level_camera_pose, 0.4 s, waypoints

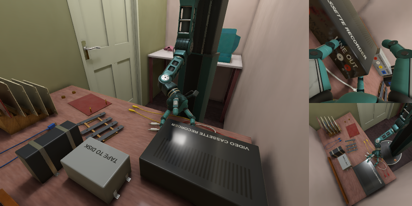R 91 350 424, -12 23 -96, -94 -35 4, 120, tips 0 -68 152, 58 34 152, -61 35 152. Base. Camera 438, 0 52 85, 100 -1 0
R523588356488523404406465504120t500500500i500500500m500500500 B500500500

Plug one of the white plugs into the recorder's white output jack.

R523586351487522403406466505119m504498502
